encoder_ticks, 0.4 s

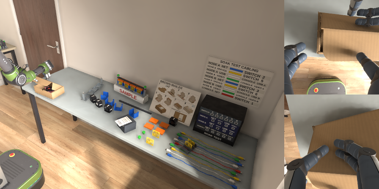R joints -12 15 74 58 -65 91, 611 12 163, 25 30 -92, -10 -94 -34, 11, tips 0 -14 146, 12 13 146, -12 14 147. L joints -8 -11 103 50 -62 70, 511 75 165, 57 -14 -81, -8 -99 12, 99, tips 0 59 146, 12 -58 147, -12 -57 146. Torso joints 797. Base. Camera -553 -1536 1143, 77 35 -54, 46 -89 7
1913,2222,2893,2703,1309,3086,11,0,-14,146,12,13,146,-12,14,147,1954,1926,3219,2622,1343,2845,99,0,59,146,12,-58,147,-12,-57,146,797,0,0,2048

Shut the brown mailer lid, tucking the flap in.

1913,2222,2892,2703,1309,3086,11,0,-15,146,12,13,146,-12,14,146,1954,1935,3193,2627,1354,2830,99,0,59,146,12,-57,147,-12,-57,146,797,0,0,2048
